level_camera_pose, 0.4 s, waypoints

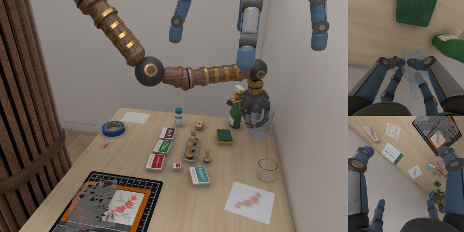R 110 99 426, 0 100 0, 21 0 98, 195, tips 0 -110 179, 109 0 179, 0 109 179, -109 0 179. L 362 632 1045, 15 97 19, -79 0 61, 15, tips 0 17 178, 16 0 178, 0 -18 179, -45 0 178. Camera 741, 0 49 87, 100 0 0
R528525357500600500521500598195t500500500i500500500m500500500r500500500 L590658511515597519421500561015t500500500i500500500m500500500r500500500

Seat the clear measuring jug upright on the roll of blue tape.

L590657511515597519421500562000t500483490i474500484m501527483r527500489
